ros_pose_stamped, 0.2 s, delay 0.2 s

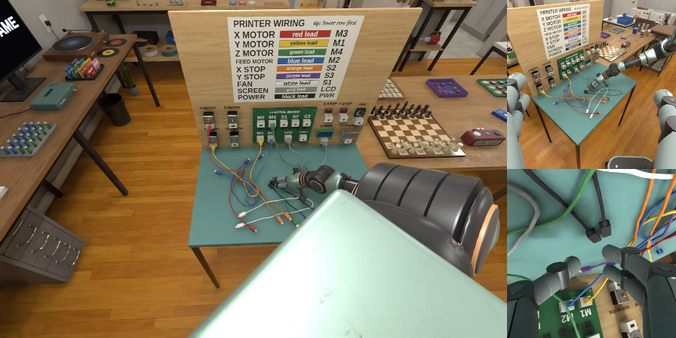R 422 -503 61, 69 -2 -73, 24 95 20, 22, tips 0 -20 145, 12 19 147, -12 20 147. L 432 128 617, 0 -96 -29, -100 0 0, 126, tips 0 75 145, 12 -74 147, -12 -74 147. Base. Camera 108 -52 809, 45 -42 -78, -68 -73 0
right_pose: {position: {x: 0.4217, y: -0.5030, z: 0.0613}, orientation: {x: 0.153, y: 0.917, z: 0.048, w: 0.366}}
right_gripper: {position: 0.0219}
right_thumb: {thumb_x: 0.0000, thumb_y: -0.0199, thumb_z: 0.1452}
right_index: {index_x: 0.0115, index_y: 0.0188, index_z: 0.1467}
right_middle: {middle_x: -0.0115, middle_y: 0.0195, middle_z: 0.1468}
left_pose: {position: {x: 0.4319, y: 0.1277, z: 0.6169}, orientation: {x: 0.569, y: -0.567, z: 0.420, w: 0.422}}
left_gripper: {position: 0.1261}
left_thumb: {thumb_x: 0.0000, thumb_y: 0.0751, thumb_z: 0.1455}
left_index: {index_x: 0.0115, index_y: -0.0741, index_z: 0.1465}
left_middle: {middle_x: -0.0115, middle_y: -0.0741, middle_z: 0.1465}
base: {forward: 0.0000, left: 0.0000, turn_left: 0.000}

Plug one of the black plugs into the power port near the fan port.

right_pose: {position: {x: 0.4249, y: -0.5071, z: 0.0493}, orientation: {x: 0.153, y: 0.917, z: 0.048, w: 0.366}}
right_gripper: {position: 0.0222}
right_thumb: {thumb_x: 0.0000, thumb_y: -0.0202, thumb_z: 0.1452}
right_index: {index_x: 0.0115, index_y: 0.0192, index_z: 0.1468}
right_middle: {middle_x: -0.0115, middle_y: 0.0194, middle_z: 0.1469}
left_pose: {position: {x: 0.4310, y: 0.1276, z: 0.6173}, orientation: {x: 0.568, y: -0.567, z: 0.420, w: 0.422}}
base: {forward: -0.0001, left: -0.0001, turn_left: 0.000}
